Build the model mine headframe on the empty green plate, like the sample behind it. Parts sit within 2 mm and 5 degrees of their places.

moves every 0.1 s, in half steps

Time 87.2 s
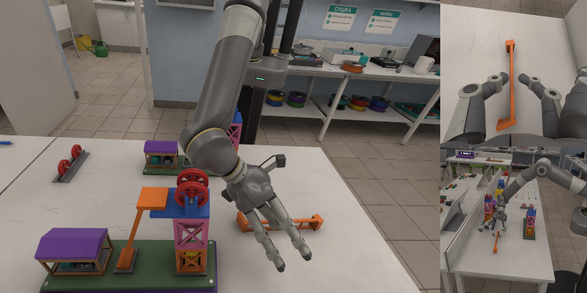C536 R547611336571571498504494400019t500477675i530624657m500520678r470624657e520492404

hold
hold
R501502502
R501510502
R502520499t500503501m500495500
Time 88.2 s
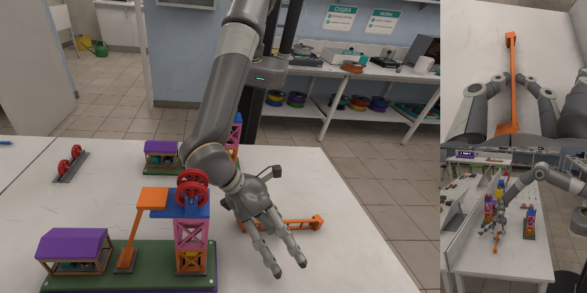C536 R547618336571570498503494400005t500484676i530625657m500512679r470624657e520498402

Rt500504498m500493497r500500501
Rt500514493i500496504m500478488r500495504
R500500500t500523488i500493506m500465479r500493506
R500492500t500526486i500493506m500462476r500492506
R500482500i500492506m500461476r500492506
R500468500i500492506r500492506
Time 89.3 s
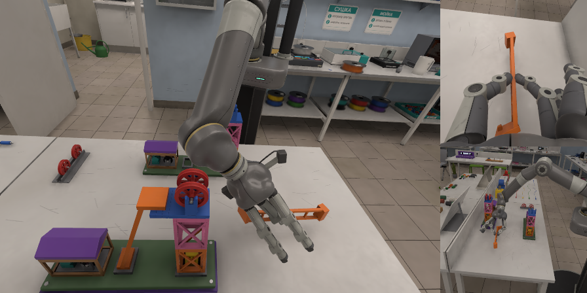C536 R547607336571570498504494400001t500486675i530605672m500510678r470604672e520490405

R501500502500500500500i500495503r500491504
hold
R498496501501502502500i500499500r500496502
R496474502500510509500
R492450506498520519500i500499500
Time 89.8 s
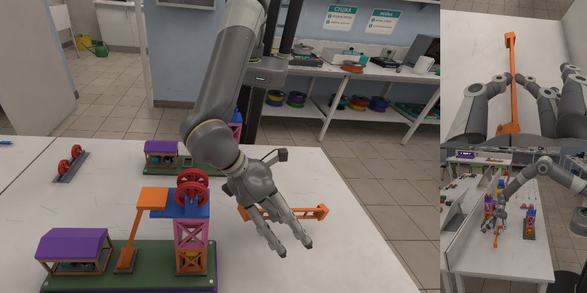C536 R546605336569572496500495400001t500486675i530600674m500510678r470595676e522486406

R481436515499530532500i500497501
R466432522502536542500
R457434527507540544500i500496501e588412578
R449442528511542544500e589434571
R442448532517542545500e588456560
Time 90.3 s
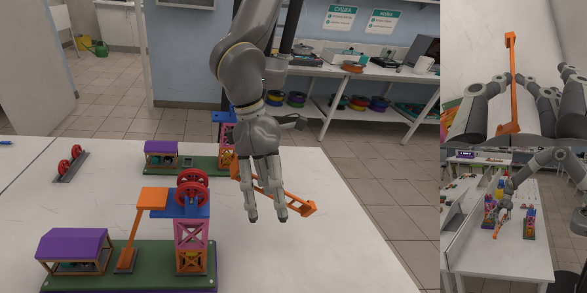C536 R536588342535592481468492406001t500486675i530595676m500510678r470595676e542462425

R433452537521546545500e590476548
R428456540526548545500
R421458543530552545500
R416462546533554542500
R413466550537554537500
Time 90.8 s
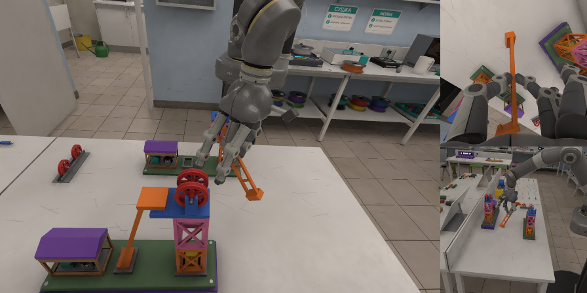C536 R517577353494600496433493426001t500486675i530595676m500510678r470595676e563462432

R410474553542556532500
R412484557543556532500e512582431
R414496565546556528500e493592425
R422514572548554527500
R433534575550546526500
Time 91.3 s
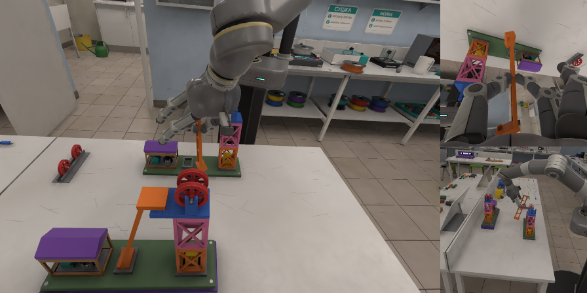C536 R493572371476588542406491467001t500486675i530595676m500510678r470595676e564483415

R457560574549534524500
R479574565542522521500
R493566539527512513500
R499546516
R501522506
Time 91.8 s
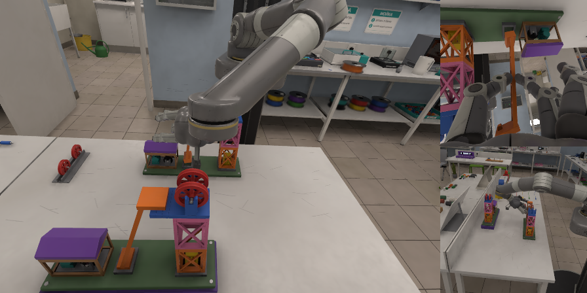C536 R485588387477563574403481486001t500486675i530595676m500510678r470595676e560504404

hold
R500500500
hold
R500500500501500502500
R503506501505500504500
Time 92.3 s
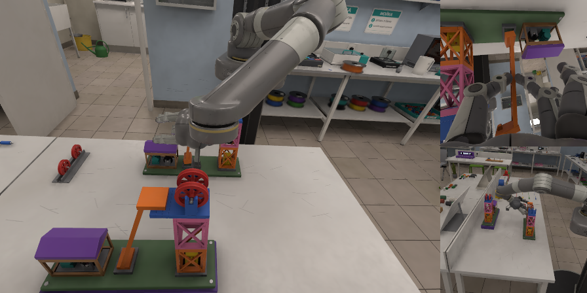C536 R485589387476562574403480485001t500486675i530595676m500510678r470595676e560505404

R504512500505500506500
R504512500503500505500
R503508501500500504500
R503506501
R501502497499500503500
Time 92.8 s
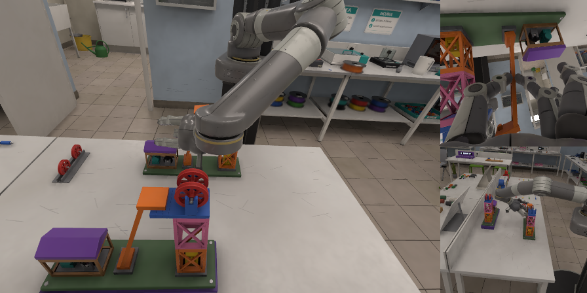C536 R486592387474560576404477485001t500486675i530595676m500510678r470595676e562509403

R500500496
R502500499497500504500
R508504507491500509500
R516506514489500514500
R522504516490498516500e557506522
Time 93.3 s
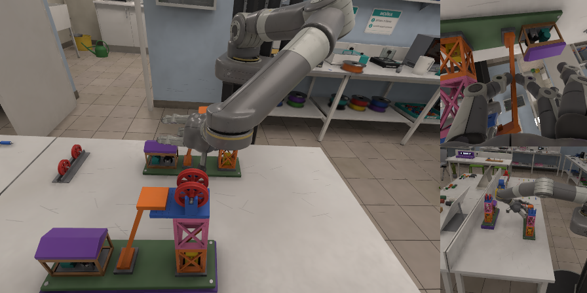C536 R488593389469562572406468487001t500486675i530595676m500510678r470595676e568508406

R519506510491498514500
R512506505496500509500
hold
R503500501501500502500
R504500500499500503500
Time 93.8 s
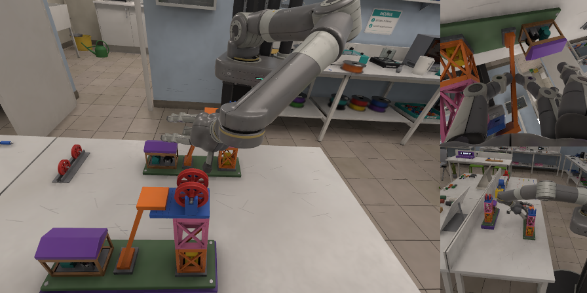C536 R491593390464562570409461487001t500486675i530595676m500511678r470595676e575510409

R501500502
R498500501499500498500
R501500502
R501500502498500501500
R500500500500500500500
